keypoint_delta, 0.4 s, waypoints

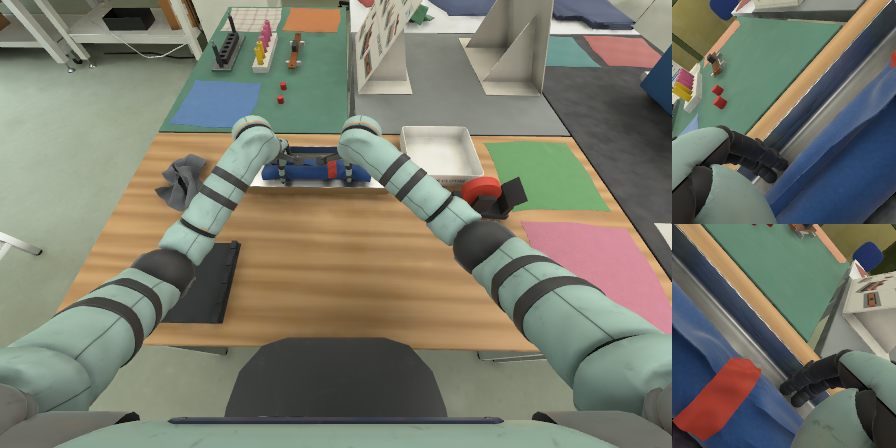R 35 506 482, 0 100 1, 1 -1 100, 74, tips 13 -4 105, 18 82 105, 3 82 105. L -138 507 483, 0 100 2, -2 2 -100, 74, tips 13 4 104, 18 -83 106, 3 -83 105. Base. Head 0 52. Camera 1348, 0 86 51, 100 0 0

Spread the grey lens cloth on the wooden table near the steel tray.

R509447493500500498498498507t500500500i500500500m500500500 L492447494500501505499501496t500501500i500500500m500500500 B500500500
